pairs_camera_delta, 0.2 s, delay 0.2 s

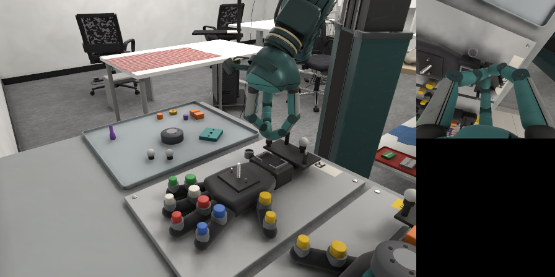R 118 -13 549, 3 89 46, 90 -22 37, 3, tips 0 -3 147, 12 7 150, -11 6 151. Base. Camera 332, -3 -88 -47

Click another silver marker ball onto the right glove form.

position x=+1 y=+2 z=+2 rotation rx=+1.0 ry=+0.0 rz=+0.0 grip=+30 thumb thumb_x=+0 thumb_y=+20 thumb_z=-15 index index_x=-33 index_y=-20 index_z=-29 middle middle_x=+34 middle_y=-20 middle_z=-29 | base forward=+0 left=+0 turn_left=+0.0
